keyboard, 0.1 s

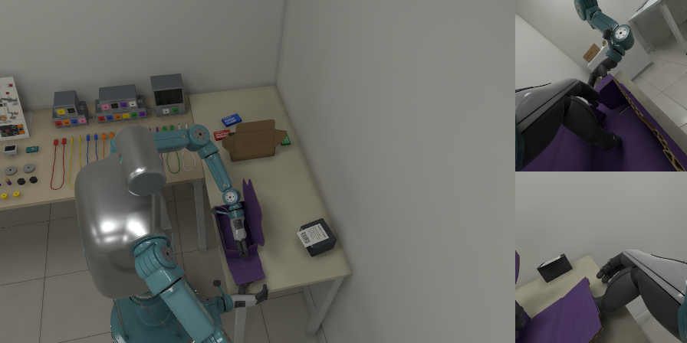R 95 1571 694, 46 37 80, 88 -14 -44, 44, tips 15 17 125, 21 76 125, 4 76 125. L 23 1555 846, 15 95 -27, -28 30 91, 74, tips 16 0 124, 21 -88 126, 4 -89 126. Base. Camera 2387, 5 78 63, 100 -6 0

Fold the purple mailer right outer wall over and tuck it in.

L> a1 w2 k1 x21 thumb 0 -3 0 index 0 -3 0 middle 0 3 0
